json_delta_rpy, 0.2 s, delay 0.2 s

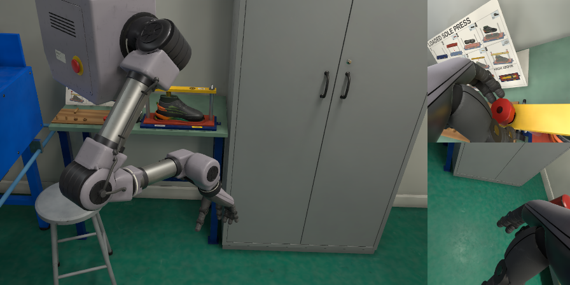R 142 -299 883, -28 -9 -96, 96 6 -29, 96, tips 15 -12 123, 26 105 124, 5 106 125, -16 106 122, -40 102 103. L 511 506 994, 1 -1 -100, -23 -97 1, 46, tips 15 -16 124, 23 -77 125, 5 -77 125, -11 -40 66, -27 -37 59. Base. Camera -503 -903 1691, 63 59 -51, 70 -71 4

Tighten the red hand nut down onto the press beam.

{"left": {"position": {"x": -0.3, "y": -0.4, "z": 0.8}, "rotation": {"roll": 0.2, "pitch": 0.3, "yaw": 15.9}, "grip": 0.33, "thumb": {"thumb_x": 0.0, "thumb_y": -4.9, "thumb_z": 0.0}, "index": {"index_x": -0.1, "index_y": 2.4, "index_z": 0.0}, "middle": {"middle_x": 0.0, "middle_y": 1.7, "middle_z": 0.0}}}
